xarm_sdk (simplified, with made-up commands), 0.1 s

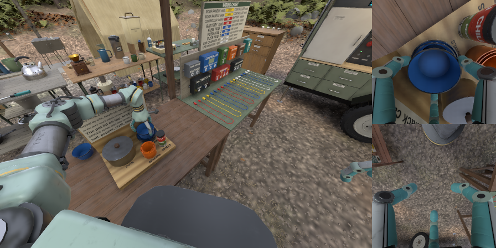R 312 -410 347, 0 0 -100, 94 34 0, 77, tips 0 -47 147, 41 24 146, -40 23 146. L 562 381 107, 0 0 -100, -55 -84 0, 104, tips 0 61 147, 51 -29 147, -52 -29 147. Base. Head 13 45. Camera 105 19 673, 69 15 -71, 22 -98 0
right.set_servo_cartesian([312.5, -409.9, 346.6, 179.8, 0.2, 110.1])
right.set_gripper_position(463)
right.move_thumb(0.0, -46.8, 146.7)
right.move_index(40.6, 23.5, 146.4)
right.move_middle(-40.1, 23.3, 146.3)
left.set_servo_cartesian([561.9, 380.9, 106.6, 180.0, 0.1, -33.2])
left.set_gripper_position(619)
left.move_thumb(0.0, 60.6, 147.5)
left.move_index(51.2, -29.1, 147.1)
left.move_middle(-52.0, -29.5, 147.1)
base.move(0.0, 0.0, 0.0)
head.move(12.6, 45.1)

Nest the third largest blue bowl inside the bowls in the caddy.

right.set_servo_cartesian([312.5, -409.9, 346.5, 179.8, 0.1, 110.1])
right.set_gripper_position(466)
right.move_thumb(0.0, -47.1, 146.7)
right.move_index(41.3, 23.3, 146.4)
right.move_middle(-40.5, 23.4, 146.3)
left.set_servo_cartesian([561.3, 381.4, 84.8, 180.0, 0.1, -33.1])
left.set_gripper_position(531)
left.move_thumb(0.0, 55.4, 147.7)
left.move_index(40.5, -25.7, 147.1)
left.move_middle(-41.2, -25.1, 147.2)
base.move(0.1, -0.1, 0.0)
head.move(12.4, 45.1)
